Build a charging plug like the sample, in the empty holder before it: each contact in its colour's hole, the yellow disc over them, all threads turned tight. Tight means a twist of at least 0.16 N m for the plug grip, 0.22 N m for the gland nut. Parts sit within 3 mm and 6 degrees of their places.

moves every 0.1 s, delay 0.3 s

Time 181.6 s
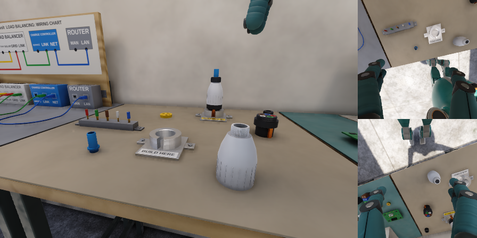C516 R533487285499600500413499550126t500425646i512574647m488574647e598441248 L457461325499600500587501450126t500575645i512426647m488426647e395421288 E530517

hold
B502502505
B508509517
B516517533
B523525547
B527531556
B528533560
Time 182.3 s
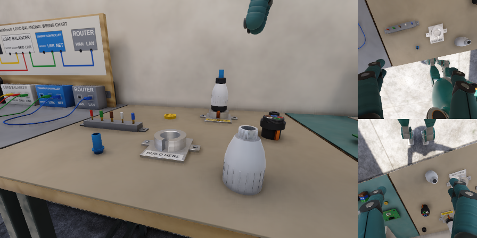C516 R529487287499600501412499548126t500425646i512574647m488574647e594441252 L452461324499600501588501453126t500575645i512426647m488426647e390421288 E530517

B527531558
B524526551
B518520539
B511512524
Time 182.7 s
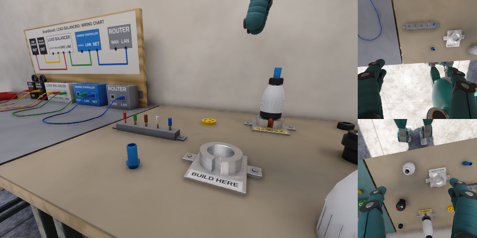C517 R529488292499600500412499547126t500425646i512574647m488574647e595442256 L451462329500600500588501453126t500575645i512426647m488426647e390422290 E530517

hold
hold
hold
hold
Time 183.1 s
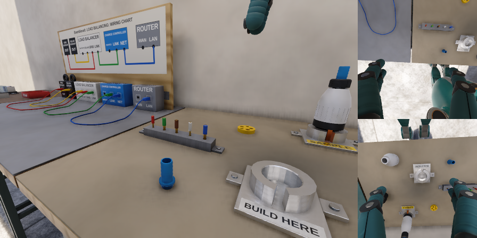C517 R534488283499600500413500550126t500425646i512574647m488574647e598442245 L457463322500600500587500451126t500575645i512426647m488426647e395423285 E530517

hold
hold
hold
hold
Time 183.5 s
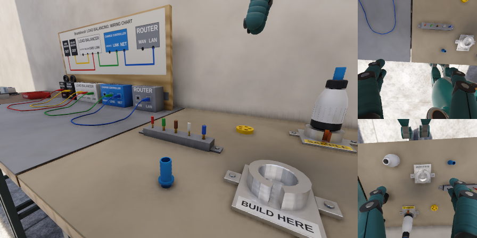C516 R531488284499600500414499551126t500425646i512574647m488574647e595442246 L455462324499600500587501450126t500575645i512426647m488426647e392422288 E530517

E494500
E474498
E444495
E419493
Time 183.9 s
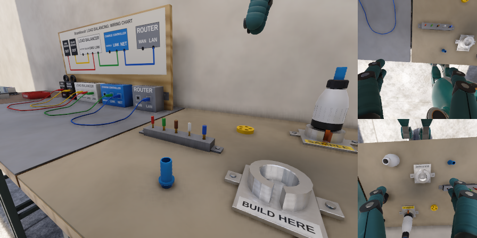C516 R531488284499600500414499551126t500425646i512574647m488574647e595442246 L455462324499600500587501450126t500575645i512426647m488426647e392422288 E530517

E412492
E428493
hold
hold
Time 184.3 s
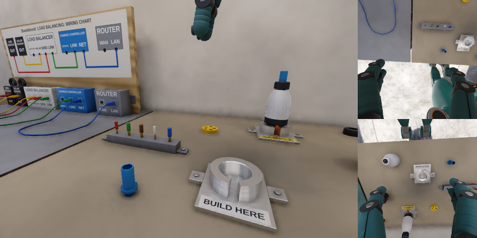C515 R521488290499600500406499535126t500425646i512574647m488574647e591442264 L439462316499600500594501466126t500575645i512426647m488426647e384422269 E514515

hold
hold
hold
hold
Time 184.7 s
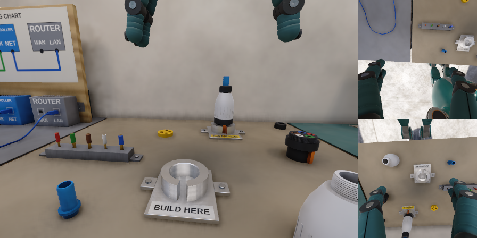C514 R510487288499600500401499510126t500425646i512574647m488574647e584441280 L424461292499600500600501491126t500575645i512426647m488426647e382421234 E506514

hold
R509504505t500507500i500493500m500493500 Lt500492500i500508500m500508500
R519508511500499500500t500512500i500488500m500488500 Lt500488500i500512500m500512500
R532513518500498500500t500511500i500489500m500489500 Lt500489500i500511500m500511500
R541516523500497500500t500509499i500490499m500490499 Lt500491500i500511500m500511500
R546519525500496500500t500507500i500489500m500489500 Lt500493500i500511500m500511500
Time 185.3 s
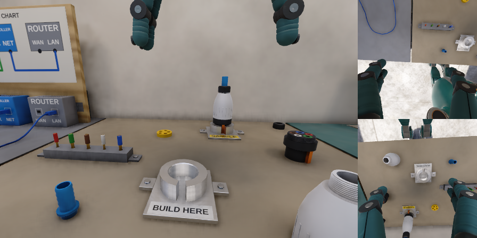C514 R513489290499600500400499509117t500432646i512566647m488566647e587443280 L424461292499600500600501491117t500568646i512434647m488434647e382421233 E506514

R546520526500496499500t500506500i500489500m500489500 Lt500494500i500511500m500511500
R546521526500496499500t500506500i500495500m500495500 Lt500494500i500511500m500511500
R546522526500496499500t500507500i500496500m500496500e527512485 Lt500494500i500511500m500511500
R545523525500496500500t500507500i500496500m500496500e524511485 Lt500493500i500511500m500511500
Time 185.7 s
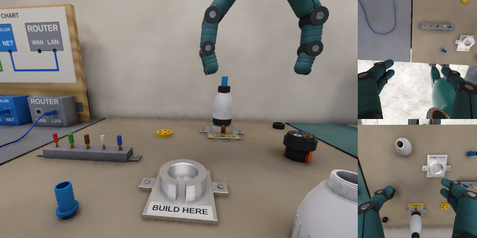C514 R533496302499600500400499505093t500442646i512553647m488553647e603450276 L425461294499600500600501491093t500557646i512447647m488447647e383422235 E506514

R544525525500495500500t500502500i500494500m500494500e521512486 Lt500492500i500511500m500511500
R543527525500496499500t500499500i500498500m500498500 Lt500491500i500512500m500512500
R540528523500496499500t500501500 Lt500491500i500512500m500512500
R532527518501497500500t500510500i500493500m500493500 Lt500491500i500512500m500512500
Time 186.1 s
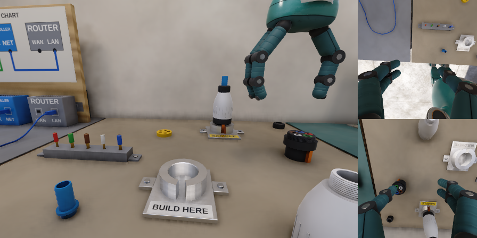C514 R551506312499600499400499497081t500449646i512548647m488548647e612455269 L424461292499600500600501491072t500549646i512460647m488460647e382421233 E506514

R522524513501498500500t500503500i500501500m500501500 Lt500490500i500513500m500513500
R512518507 Lt500489500i500513500m500513500
R505512503 Lt500488499i500506499m500506499
R501506501 Lt500487499i500506499m500506499
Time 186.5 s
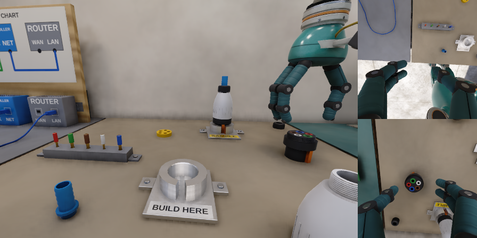C514 R566518321500600500400500494072t500454646i512544647m488544647e618461266 L425461294499600500600501491046t500538646i512475647m488475647e383422235 E506514

R500502500 Lt500487500
Lt500498500
Lt500491497i500509498m500509498
Lt500497499i500499500m500499500
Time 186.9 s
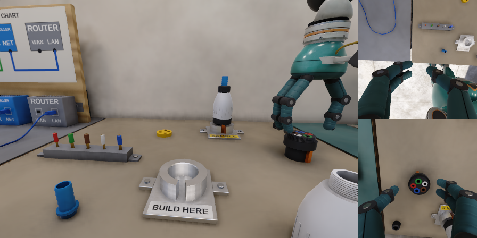C514 R566521321500600500400500493078t500452646i512547647m488547647e617463266 L424461292499600500600501491022t500523646i512483646m488483646e382421233 E506514

Lt500490497i500504498m500504498
Lt500500501i500497501m500497501
Lt500499500i500501500m500501500
Lt500495499i500505499m500505499
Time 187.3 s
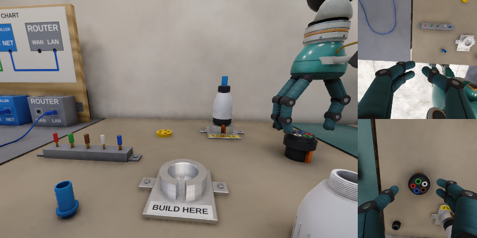C514 R566521321500600500400500493079t500452646i512547647m488547647e617463266 L424461292499600500600501491012t500516644i512487645m488487645e382421233 E506514

Lt500500501i500500501m500500501
R500501500t500503500i500496500m500496500 Lt500502501i500497501m500497501
R499506502t500504500i500495500m500495500 Lt500504502
R498512503
R498515503i500495500m500495500
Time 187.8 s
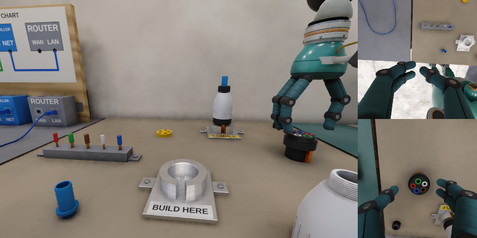C514 R566521321500600500400500493078t500452646i512547647m488547647e617463266 L424461292499600500600501491008t500514644i512488646m488488646e382421233 E506514

R499515501t500502500i500495500m500495500
R500512500i500495500m500495500 Li500499500m500499500
R500509500t500504500i500495500m500495500
Rt500504500i500495500m500495500
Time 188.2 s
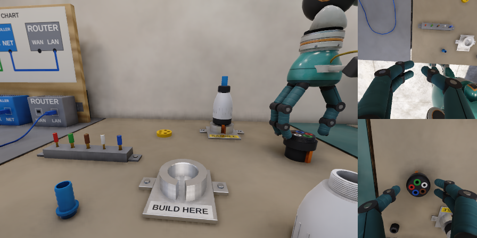C514 R565526322500600500400500493069t500455646i512542647m488542647e617466267 L424461292499600500600501491014t500517646i512485646m488485646e382421233 E506514

Rt500504500i500495500m500495500
Rt500505500i500495500m500495500
Rt500505500i500495500m500495500
Rt500505500i500495500m500495500
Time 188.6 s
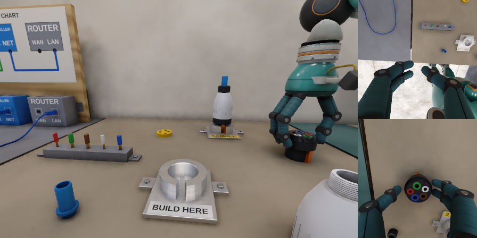C514 R565529322500600500400500493059t500459646i512536647m488536647e617467267 L424461292499600500600501491015t500517646i512484646m488484646e382421233 E506514

Rt500505500i500494500m500494500
Rt500504499i500497499m500497499
Rt500513497i500491498m500491498
Rt500521494i500485496m500485496
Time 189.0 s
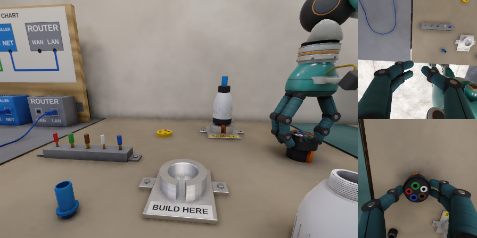C514 R565529322500600500400500493050t500464646i512531647m488531647e617467267 L424461292499600500600501491015t500517646i512484646m488484646e382421233 E506514

R500500500t500523493i500483495m500483495
Rt500523494i500482495m500482495
hold
R500498500
R498490499
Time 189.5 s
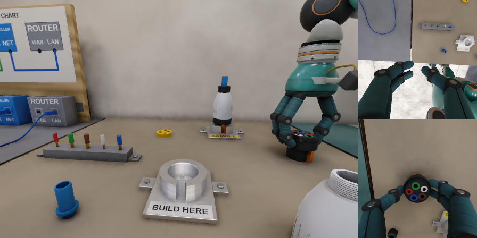C514 R565529322500600500400500493047t500466645i512530647m488530647e617467267 L424461292499600500600501491015t500517646i512484646m488484646e382421233 E506514

R493480497500501500500
R478474492500503500500e492486506
R463473486500505500500e486485511
R453477483500506500500e481488515
R449483481500507500500
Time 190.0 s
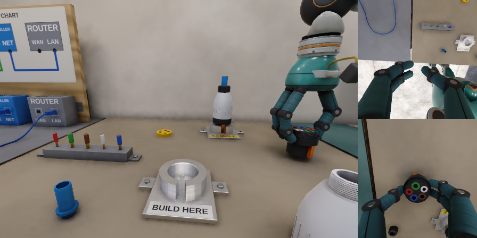C514 R559519328500600500400500495047t500466645i512530647m488530647e611459275 L419456299499600500600501491015t500517646i512484646m488484646e378417241 E506514

R448486480500508500500
R448489480500508500500
R447492480500508500500
R446495480500508500500
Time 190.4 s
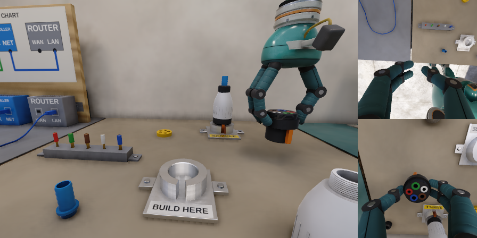C514 R543515313500600500400500503047t500466645i512530647m488530647e606459275 L424461292499600500600501491015t500517646i512484646m488484646e382421233 E506514

R446500480500507500500e460495517
R449504481500507500500
R459509484500505501500
R470514488500503501500
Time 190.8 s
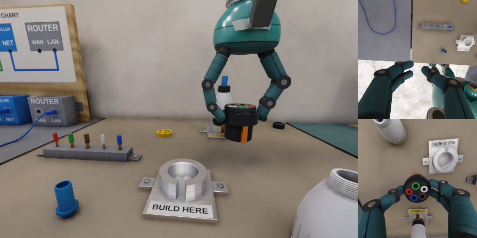C514 R518514308501600500401501515047t500466645i512530647m488530647e587460287 L421463296499600500600501491015t500517646i512484646m488484646e379423237 E506514

R484515494500502500500
R494512498
R499507500
R500502500500500501500
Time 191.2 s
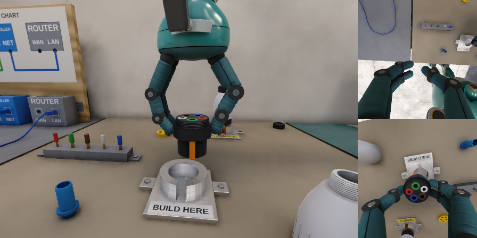C514 R504516297500600500402500521047t500466645i512530647m488530647e578460286 L424461292499600500600501491015t500517646i512484646m488484646e382421233 E506514

hold
hold
hold
hold
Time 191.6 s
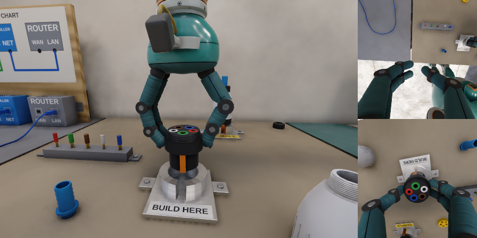C514 R503519297500600500403500522047t500466645i512530647m488530647e578461286 L424461292499600500600501491015t500517646i512484646m488484646e382421233 E506514

hold
R500501499
R499502498500501500500
R499504497
R500505498500501500500
R500505499
R500505500
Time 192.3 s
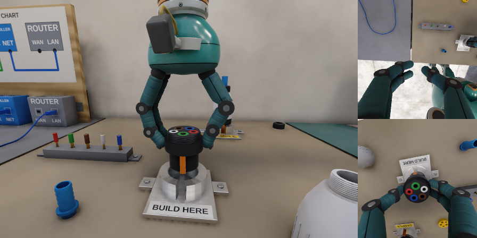C514 R503520297500600500403500523047t500466645i512530647m488530647e578462287 L424461292499600500600501491015t500517646i512484646m488484646e382421233 E506514

R500505500
R500505500
R500505500
R500505500
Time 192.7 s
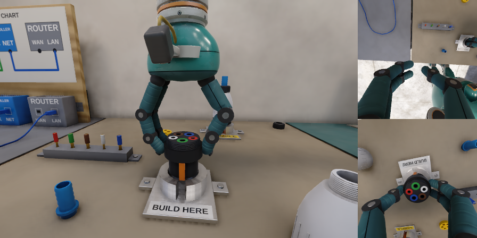C514 R503522296500600500403500524047t500466645i512530647m488530647e578463287 L424461292499600500600501491015t500517646i512484646m488484646e382421233 E506514

R500505500
R500506500
R500506500
R500505500
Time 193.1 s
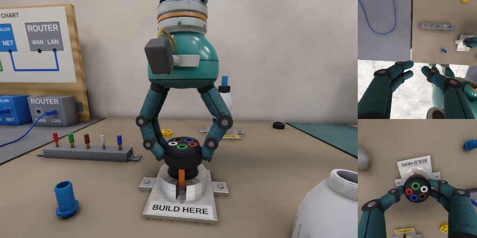C514 R503524296500600500403500524047t500466645i512530647m488530647e578465287 L424461292499600500600501491015t500517646i512484646m488484646e382421233 E506514

R500504500
R500504500
hold
R500501500
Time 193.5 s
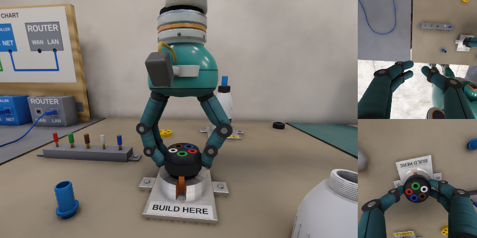C514 R503527296500600500403500524047t500466645i512530647m488530647e578466287 L424461292499600500600501491015t500517646i512484646m488484646e382421233 E506514

hold
hold
Rt500519495i500484496m500484496
Rt500508499i500493499m500493499
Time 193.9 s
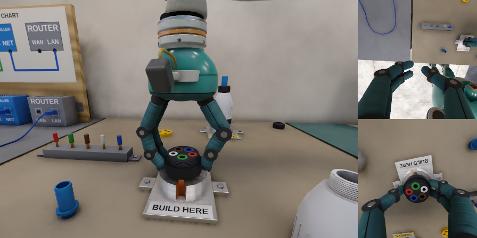C514 R503527296500600500403500524047t500466645i512530646m488530646e578466287 L424461292499600500600501491015t500517646i512484646m488484646e382421233 E506514

Rt500499500i500501500m500501500
Rt500498500i500502500m500502500
Rt500498500i500503500m500503500
Rt500497500i500504500m500504500
R500500500500499500500t500491500i500511500m500512500
R500500500t500493500m500510500
hold
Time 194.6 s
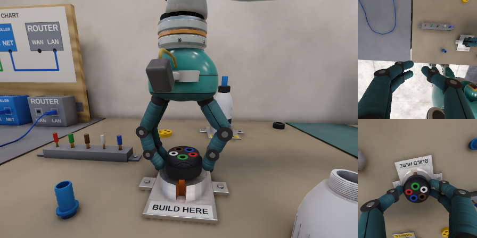C514 R503528296500600500403500524053t500463645i512533647m488533647e578467287 L424461292499600500600501491015t500517646i512484646m488484646e382421233 E506514

hold
R500491500t500497500i500504500m500504500
R501480500t500493500i500507500m500507500
R506471500
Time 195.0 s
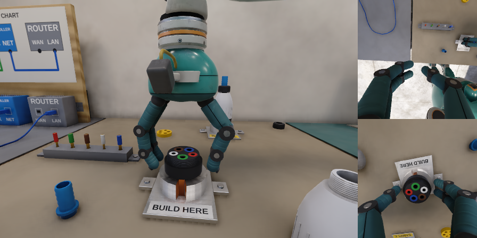C514 R503528296500600500403500523070t500456645i512542647m488543647e578467287 L424461292499600500600501491015t500517646i512484646m488484646e382421233 E506514

R514468500e512479495
R526467501
R537467501
R544470501
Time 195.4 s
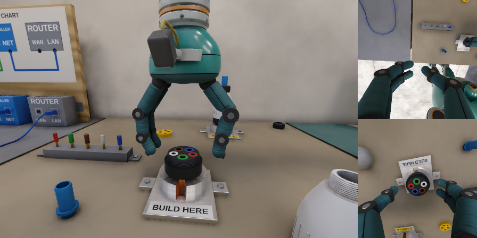C514 R505519296500600500403500523082t500450645i512549647m488549647e581460286 L423461292499600500600501491015t500517646i512484646m488484646e382421233 E506514

R547472502
R548475502
R548476502
R549477502
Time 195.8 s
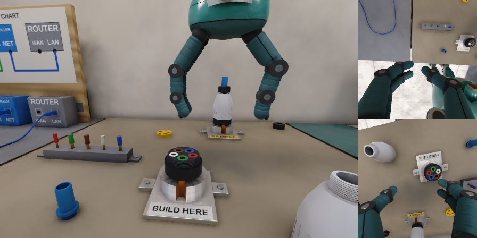C514 R519506304500600500403499523083t500449645i512549647m488550647e594454285 L421462298499600500600501491015t500517646i512484646m488484646e380422239 E506514

R550479502e534489471
R551481502499500500500
R551482502
R551483502
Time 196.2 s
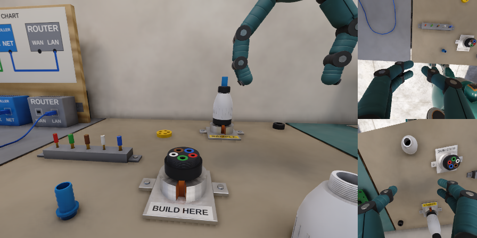C514 R540496305500600501403500523083t500449645i512549647m488550647e610450274 L421462298499600500600501491015t500517646i512484646m488484646e380422239 E506514

R552486502
R552489502
R550493502
R541499502
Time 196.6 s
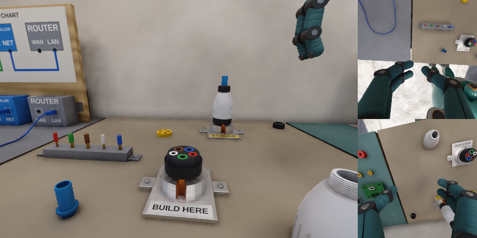C514 R565487300500600500403500523083t500449645i512549647m488550647e624448254 L424461292499600500600501491015t500517646i512484646m488484646e382421233 E506514

R530505501e510500482
R517508501e506499488
R508508501
R502506500
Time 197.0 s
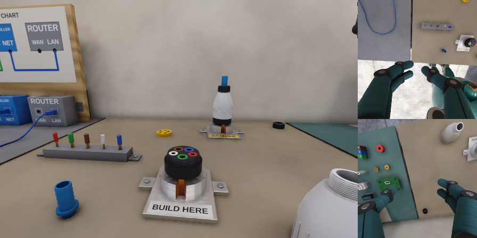C514 R581487305500600500403500523083t500449645i512549647m488550647e628450249 L421463296499600500600501491015t500517646i512484646m488484646e379423237 E506514

hold
hold
hold
hold
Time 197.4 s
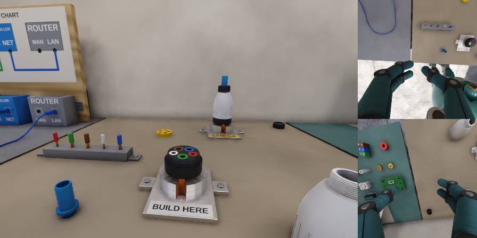C514 R587488301500600500403500523083t500449645i512549647m488550647e631448243 L424461292499600500600501491015t500517646i512484646m488484646e382421233 E506514

L497502501500498499500
L493504502500494499500
L488506503501489498500
L485509504501485497500e488514497
L482514505500482495500e486518498
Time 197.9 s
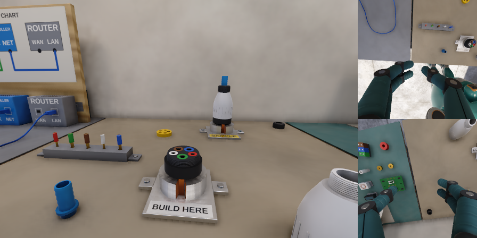C514 R585490305500600500403500523083t500449645i512549647m488550647e628450247 L419464297500600500600500495015t500517646i512484646m488484646e378425237 E506514

L482518507500479494500e484523500
L483523509499476494500
L486529511497475494500
L491534513495474494500
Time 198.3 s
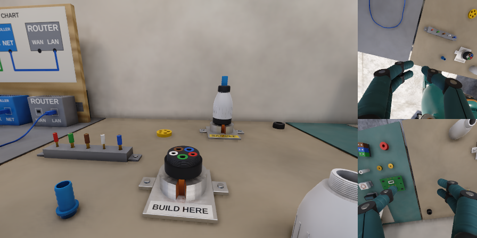C514 R587488301500600500403500523083t500449645i512549647m488550647e631448243 L415467294507600502597493521015t500517646i512484646m488484646e375431232 E506514

L498537515494474494500e490536516
L507539517493474495500e493541524
L518540520492476496500e498541530
L526540521491477497500e505536535
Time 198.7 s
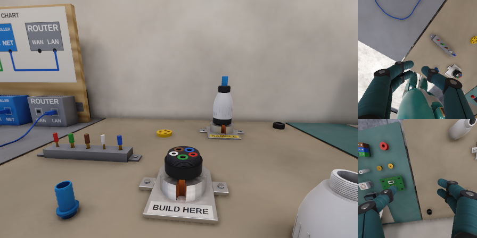C514 R587488301500600500403500523083t500449645i512549647m488550647e631448243 L412481300516599500581487557015t500517646i512484646m488484646e369447237 E506514

L534539521492479499500e511533538
L541535520492480502500e516529540
L546530519493481504500e522522542
L549527517495483505500e526516541
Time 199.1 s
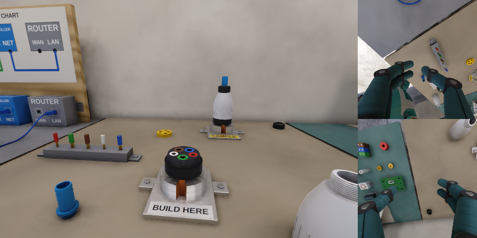C514 R587488301500600500403500523083t500449645i512549647m488550647e631448243 L423498308522597494557492582015t500517646i512484646m488484646e371463252 E506514

L549522515497485506500e528510538
L547518513499486507500e530505535
L544515511500487508500e531501532
L540511508502488508500e530497528
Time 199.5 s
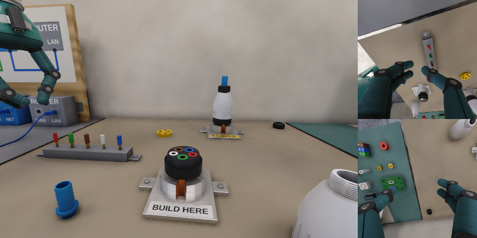C514 R589488302500600500403500524083t500449645i512549647m488550647e632448243 L445510318516598491536502593015t500517646i512484646m488484646e382470272 E506514

L535509505502490507500e527496523
L530507504503492506500e525495519
L524504503504494505500e520494514
R500500500 L518503502503495504500e516495510
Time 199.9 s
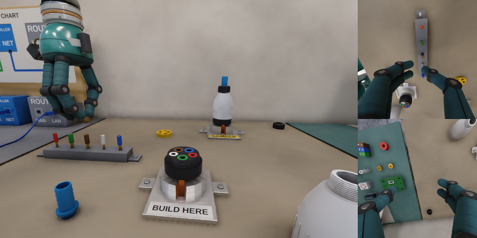C514 R589489302500600500403500524083t500449645i512549647m488550647e632448243 L462515321506600495519504598015t500517646i512484646m488484646e396470285 E506514

L511502501502497503500e511497507
L505501501e505498503
hold
L500499500
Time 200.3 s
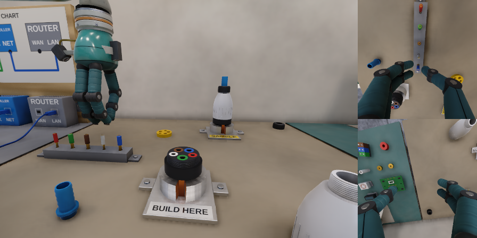C514 R582488306500600500403500523083t500449645i512549647m488550647e626448248 L464516326500600500511500599015t500517646i512484646m488484646e396467294 E506514

hold
L500500500
L500502500
L500506500
L500509500
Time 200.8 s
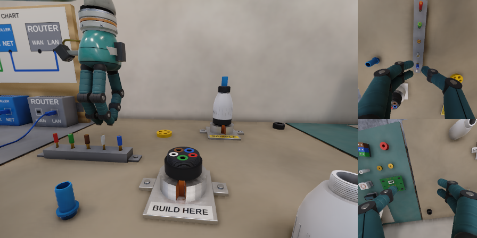C514 R582488306500600500403500523083t500449645i512549647m488550647e626448248 L464516326500600500511500599015t500517646i512484646m488484646e397467294 E506514

L500508500500499500500
L500506500
hold
hold
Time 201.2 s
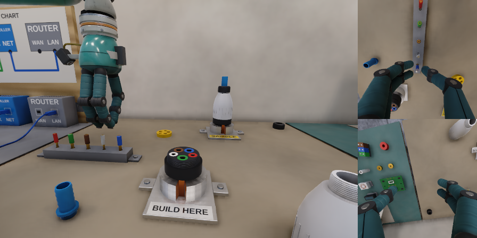C514 R582488306500600500403500523083t500449645i512549647m488550647e626448248 L464519326500600500511500599015t500517646i512484646m488484646e397469294 E506514

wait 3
L500500500
hold
hold
L504504500
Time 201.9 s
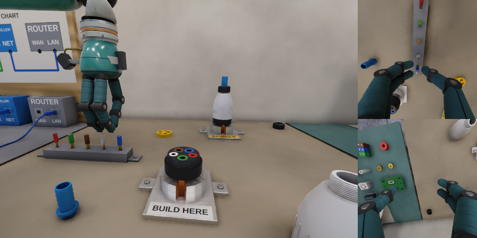C514 R585489307500600500403500523083t500449645i512549647m488550647e629449249 L467521327500600500510500600015t500517646i512484646m488484646e399470294 E506514

L508508500
L508511500
L505511500
L501512500
L500511500
L500506500
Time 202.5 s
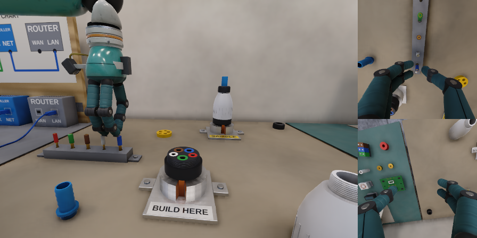C514 R582488306500600500403500523083t500449645i512549647m488550647e626448248 L467523326500600500510500600015t500517646i512484646m488484646e399471295 E506514

hold
hold
hold
hold
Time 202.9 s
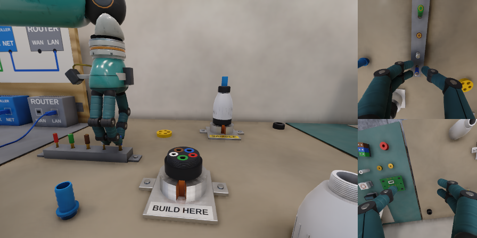C514 R582488306500600500403500523083t500449645i512549647m488550647e626448248 L467527326500600500510500600015t500517646i512484646m488484646e399473295 E506514

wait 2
Lt500495499i500498499m500505498
hold
Lt500495499i500498500
Lt500495499i500496501m500504499
Lt500495499
Lt500495499i500497500m500504499
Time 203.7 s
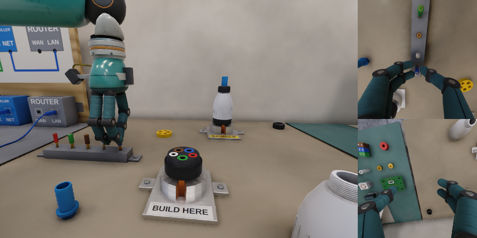C514 R585489307500600500403500523083t500449645i512549647m488550647e629449249 L470528327500600500510500600009t500512645i512483646m488488645e401474295 E506514

Li500497500
Lt500495498i500497500
Li500497500
Li500497500
